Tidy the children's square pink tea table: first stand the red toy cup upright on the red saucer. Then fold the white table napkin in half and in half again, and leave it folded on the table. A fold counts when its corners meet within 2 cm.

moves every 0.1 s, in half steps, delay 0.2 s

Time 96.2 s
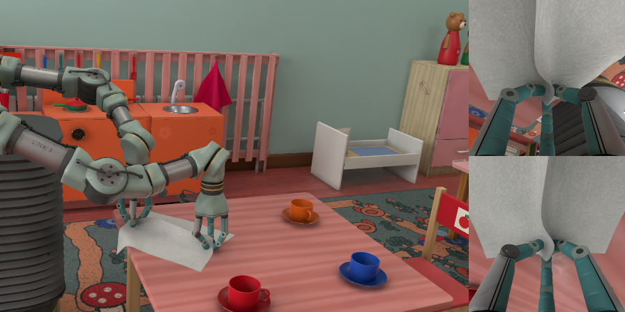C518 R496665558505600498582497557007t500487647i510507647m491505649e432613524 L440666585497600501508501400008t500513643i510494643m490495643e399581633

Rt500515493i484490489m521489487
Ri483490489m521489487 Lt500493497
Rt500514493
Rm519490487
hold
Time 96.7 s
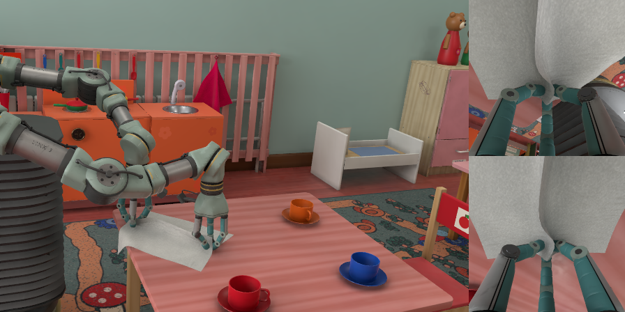C518 R496665558505600498582497557003t500488646i508506647m493503647e432613524 L440666585497600501508501400008t500513644i510494643m490495644e399581633

Lm510506494
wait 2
R496482496500502500500 L498478502
R496454494500504500500 L498450506500504500500
R498422492500506500500 L500420508500506500500i490506495
R498400492500506498500 L499402510500508500500t500492497
R493392490500508500500 L492396508500508500500
R485396487500510500500 L486396507500508500500t500491496
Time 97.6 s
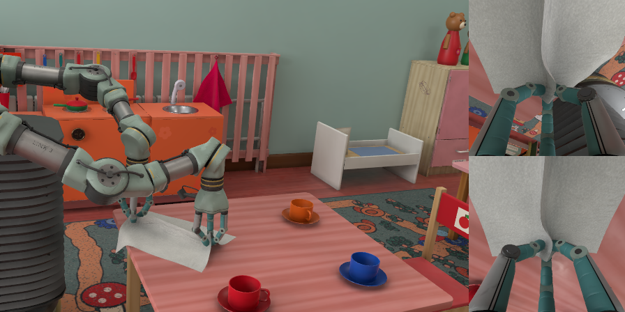C518 R496660558504600498583497556001t500488646i508505647m496501646e433612523 L440660585497600501507501400007t500514644i510495643m492497642e399576635

R469402476500516500500e517452447 L476406509500514500500i489506494m509504496
R446416465498524498500e515444407 L467418514502522500500
R421434452498532498500e509432369 L457438516500532500500t500490496
R401454443498538500500e498430358 L449454517500540500500i488506494
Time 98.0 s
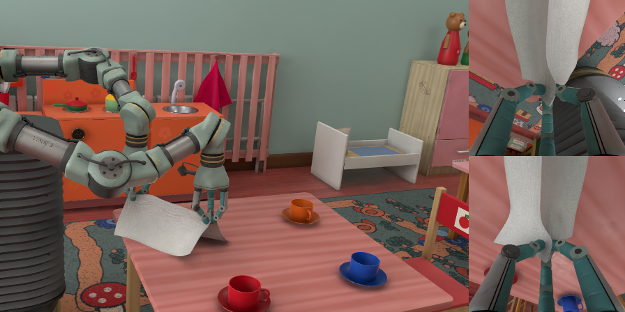C518 R494644556504600498586497552001t500488646i508504647m496501646e436606519 L439644586497600501502501400007t500513645i510495644m492497642e398564638

R387470438500542504500 L445470517500542502500t500490495
R379480438500542504500 L443478513500542502500t500490495i487506493m511505494
R375486443500542504500 L443482511502540502500t500489495
R375488445500542502500 L444484509500540500500
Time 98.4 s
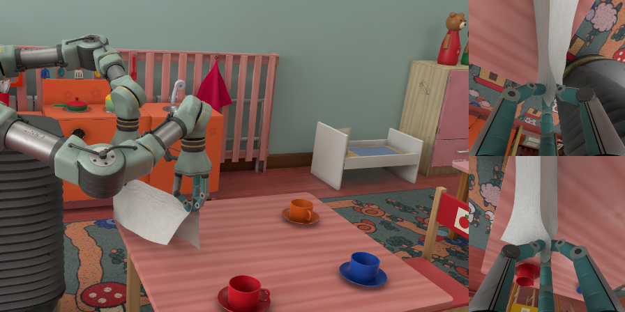C518 R481634548506600497594496535001t500488646i508505647m495501646e436597498 L432635589498600502482501402007t500513645i510495644m492496643e395556644

R375490447498542502500e465462408 L446488507500540500500
R375494449498540502500 L448494505500540500500i487507493
R373504453498538502500 L442504499500536502500
R377514456500534502500 L438514495500532502500
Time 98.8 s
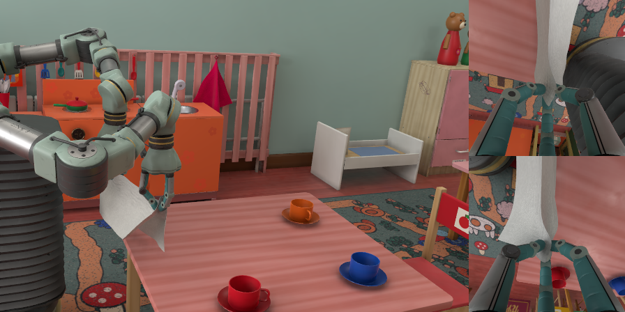C518 R462631540504600496599496513001t500488646i508505646m495500646e431590480 L423632590498600502461501408006t500513646i510495644m492496643e393552648

R390522464500528502500 L440520495500526500500
R408524471500522502500 L450522495500520500500
R439518481 L466518496
hold
